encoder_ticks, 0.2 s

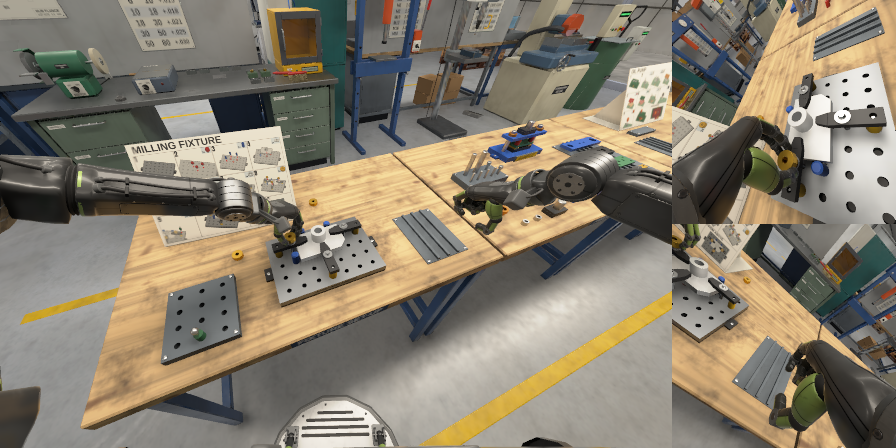R joints 101 76 -102 106 87 -51 8, 492 -333 166, 0 0 -100, 91 42 0, 21, tips 16 21 106, 17 72 108, 6 44 74, -10 40 66, -21 39 60. L joints 107 38 -126 105 66 -33 49, 517 116 92, 0 1 -100, -83 55 1, 24, tips 17 -27 124, 24 -66 125, 6 -67 126, -10 -40 58, -21 -40 53. Torso joints 460. Base. Head -1 46. Camera 104 -2 570, 69 -1 -72, -2 -100 0
3192,2908,890,3259,3043,1472,2135,21,16,21,106,17,72,108,6,44,74,-10,40,66,-21,39,60,3266,2482,611,3242,2805,1675,2605,24,17,-27,124,24,-66,125,6,-67,126,-10,-40,58,-21,-40,53,460,0,0,2048,2037,2572

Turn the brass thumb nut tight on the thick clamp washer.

3192,2908,890,3260,3042,1472,2136,21,17,22,107,17,72,108,6,44,74,-10,40,66,-21,39,60,3278,2484,582,3198,3028,1761,2281,9,16,-41,121,23,-60,124,6,-59,123,-10,-41,57,-21,-41,52,460,0,0,2048,2036,2572
